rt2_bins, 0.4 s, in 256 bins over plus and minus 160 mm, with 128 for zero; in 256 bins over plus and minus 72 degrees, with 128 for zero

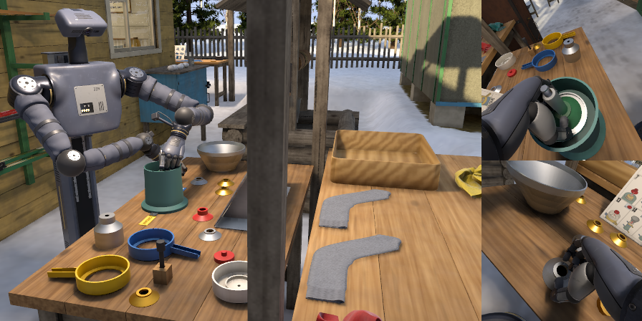R 298 243 11, -23 20 -95, 63 78 1, 21, tips 17 22 107, 17 72 108, 6 44 74, -10 40 66, -22 39 60. L 491 57 125, -22 -20 -96, -69 73 0, 19, tips 16 -23 107, 17 -68 108, 6 -45 63, -10 -43 56, -22 -42 51. Base. Camera 1705 -782 614, -67 68 -29, 72 70 -1

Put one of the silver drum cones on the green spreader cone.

0 128 128 128 128 128 128 207 128 127 128 128 125 128 128 128 128 128 128 128 128 128 128 128 128 127 128 128 128 192 127 136 130 127 119 130 128 128 128 128 128 128 128 128 128 128 128 128
